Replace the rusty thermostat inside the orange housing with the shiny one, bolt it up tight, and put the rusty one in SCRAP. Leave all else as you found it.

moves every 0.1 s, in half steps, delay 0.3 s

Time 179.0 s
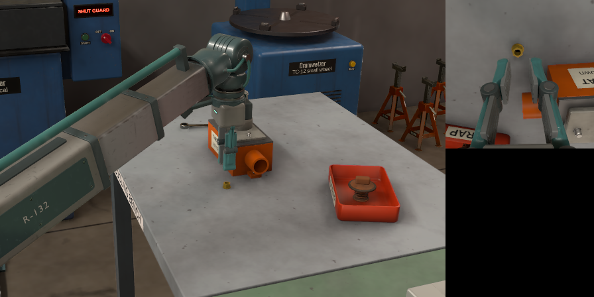C524 R503644562500600500459500591020e488593543

R500500500500374500500
R500500500500376500500
R500500500501376499500
R500500500501374499500
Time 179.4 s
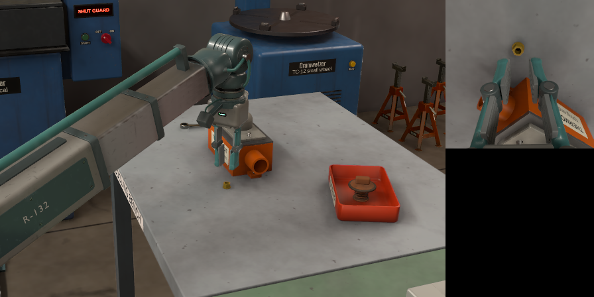C524 R503644562500600500406500535020e488593543

R500500500500374500500
R500500500500398500500
R500500500500440500500
R500500500500476500500
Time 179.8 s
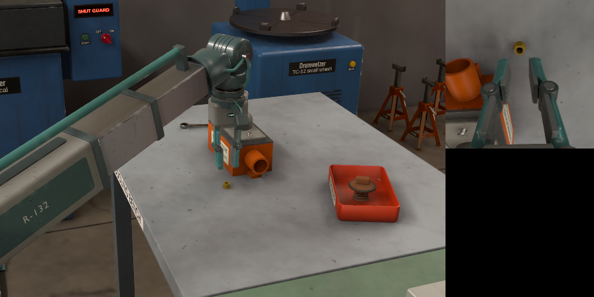C524 R503644562500600500409500459020e488593543

hold
hold
hold
R500524497500502500506
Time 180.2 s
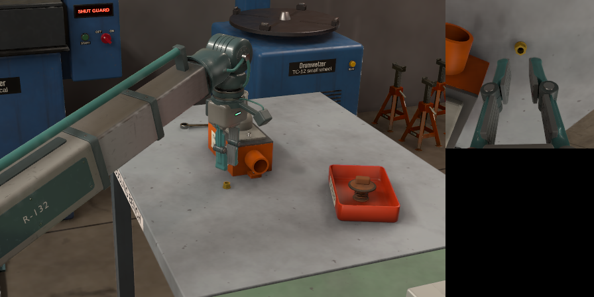C524 R503644562500600500436500423020e488593543

R501546496500504500500
R501554496
R501544499
R500532500
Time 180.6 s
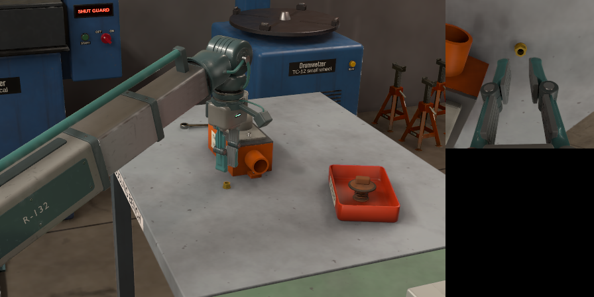C524 R503646562500600500436500423020e488594543

R500524500
hold
R500506500
hold
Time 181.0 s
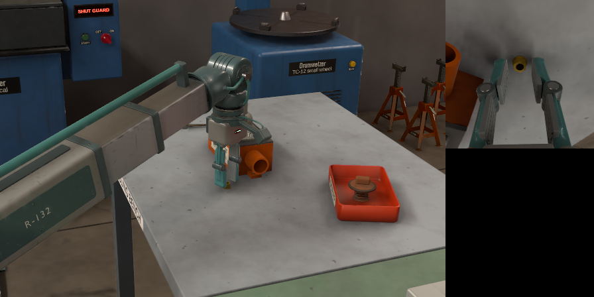C524 R503654561500600500435500424026e488601542

hold
R500500500500500500474
hold
hold
hold
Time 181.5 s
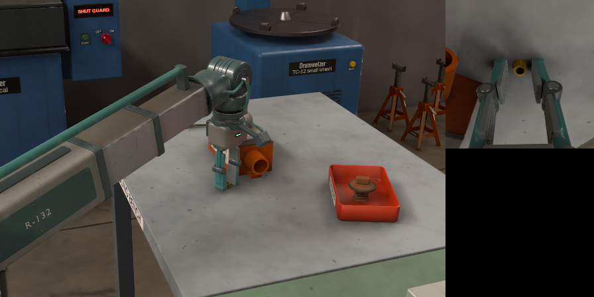C524 R503656561500600500435500424026e488603542

hold
hold
R500482500
R501450501500498500500
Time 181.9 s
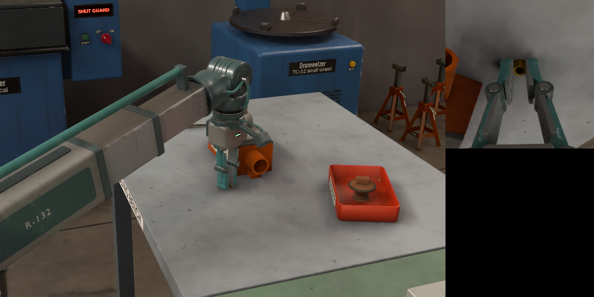C524 R503656561500600500435500424013e488603542

R504418510500494500500
R510396521500490500500
R520392540500490500500
R530398558500488500500
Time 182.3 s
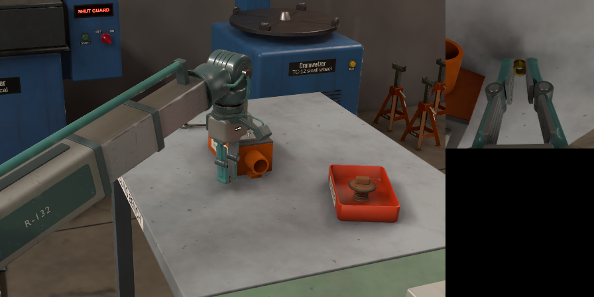C524 R503650561500600500436500423013e488600542

R539420576500488500500
R546450589500488500500
R544484584500490500500
R534518565500492500500
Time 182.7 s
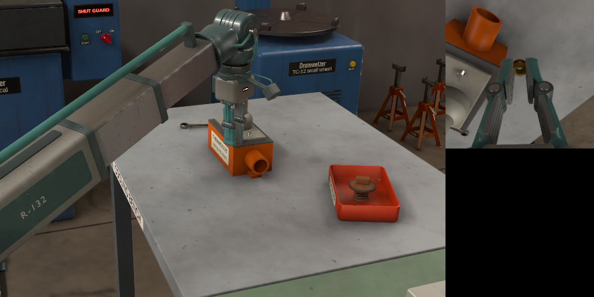C524 R507631569500600500441500419013e491584548

R520530540
R508522517
hold
hold
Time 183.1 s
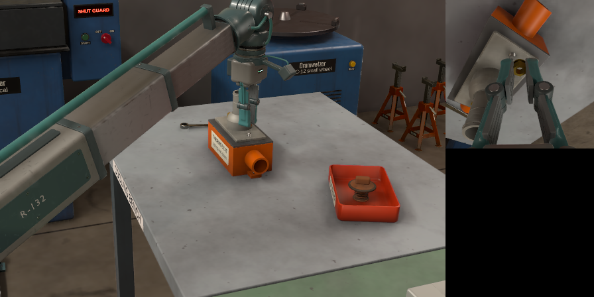C524 R514629583500600500446500416013e499579563

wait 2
R500506500
R500512500
R500516500
R500514500
